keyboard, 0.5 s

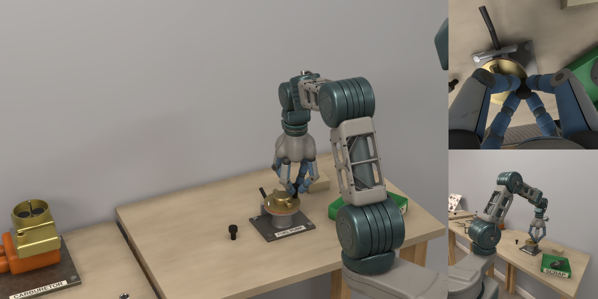R 147 1030 1668, 0 100 0, 83 0 -56, 19, tips 0 -19 156, 19 0 157, 0 19 157, -19 0 157. Base. Camera 1142, -2 48 88, 100 4 0

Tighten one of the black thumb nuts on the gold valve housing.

> w1 q51 z10 thumb 0 -5 0 index 5 0 0 middle 0 6 1 ring -7 0 0
